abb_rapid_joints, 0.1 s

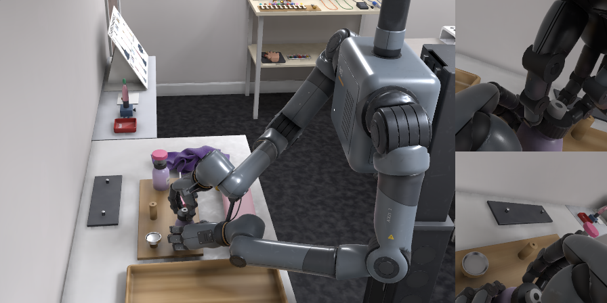R joints 31 6 -56 86 -7 -110 107, 521 -5 111, 1 0 -100, 64 -77 1, 32, tips 17 23 124, 26 70 125, 6 72 125, -14 43 56. L joints -8 13 -22 93 -159 16 -123, 518 -3 54, 36 -77 -53, -91 -42 -1, 46, tips 17 -15 124, 26 -77 125, 6 -79 124, -15 -74 121. Torso joints 754. Base. Camera 439 1154 1002, -2 -86 -51, -100 1 2
T_ROB_R: MoveAbsJ [30.9,5.8,-56.4,86.5,-7.3,-109.9,106.6], vmax, fine, tool0;
T_ROB_R: g_MoveTo 32.3;
T_ROB_R: Set_thumb [16.5,22.6,123.5];
T_ROB_R: Set_index [25.7,70.5,124.6];
T_ROB_R: Set_middle [5.6,72.5,125.3];
T_ROB_R: Set_ring [-13.5,42.5,56.2];
T_ROB_L: MoveAbsJ [-7.7,13.2,-22.1,92.9,-159.1,15.9,-123.3], vmax, fine, tool0;
T_ROB_L: g_MoveTo 46.4;
T_ROB_L: Set_thumb [16.7,-14.8,123.6];
T_ROB_L: Set_index [26.3,-76.9,124.7];
T_ROB_L: Set_middle [5.6,-78.6,124.4];
T_ROB_L: Set_ring [-15.0,-73.6,120.7];
Set_torso [753.8];
Set_base [0.0,0.0,0.0];

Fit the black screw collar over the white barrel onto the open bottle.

T_ROB_R: MoveAbsJ [30.9,5.6,-56.2,86.6,-7.5,-110.5,106.8], vmax, fine, tool0;
T_ROB_R: g_MoveTo 17.9;
T_ROB_R: Set_thumb [17.5,30.6,121.6];
T_ROB_R: Set_index [25.7,66.5,123.6];
T_ROB_R: Set_middle [5.6,67.5,123.3];
T_ROB_R: Set_ring [-13.4,42.0,56.7];
T_ROB_L: MoveAbsJ [-7.6,13.1,-22.1,92.3,-159.3,16.0,-123.3], vmax, fine, tool0;
T_ROB_L: g_MoveTo 31.3;
T_ROB_L: Set_thumb [19.0,-46.8,115.6];
T_ROB_L: Set_index [25.3,-59.0,121.6];
T_ROB_L: Set_middle [5.6,-68.6,122.4];
T_ROB_L: Set_ring [-14.9,-70.5,120.0];
